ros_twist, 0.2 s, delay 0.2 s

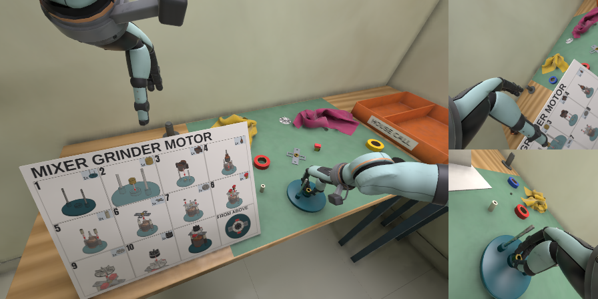R 475 -304 37, -1 1 -100, 96 28 0, 8, tips 13 28 104, 20 48 105, 5 48 105. L 440 73 368, 0 0 -100, -100 0 0, 81, tips 13 10 103, 18 -89 104, 3 -90 105. Base. Camera 175 -10 507, 72 -8 -69, -10 -100 2

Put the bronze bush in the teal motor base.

right_twist: {linear: {x: 0.004, y: -0.001, z: 0.001}, angular: {x: 0.00, y: 0.00, z: 0.00}}
right_gripper: {position: 0.000}
right_thumb: {thumb_x: 0.000, thumb_y: 0.000, thumb_z: 0.000}
right_index: {index_x: 0.000, index_y: 0.000, index_z: 0.000}
right_middle: {middle_x: 0.000, middle_y: 0.000, middle_z: 0.000}
left_twist: {linear: {x: 0.000, y: 0.000, z: 0.000}, angular: {x: 0.00, y: 0.00, z: 0.00}}
left_gripper: {position: 0.081}
left_thumb: {thumb_x: 0.000, thumb_y: 0.000, thumb_z: 0.000}
left_index: {index_x: 0.000, index_y: 0.000, index_z: 0.000}
left_middle: {middle_x: 0.000, middle_y: 0.000, middle_z: 0.000}
cmd_vel: {linear: {x: 0.000, y: 0.000}, angular: {z: 0.00}}
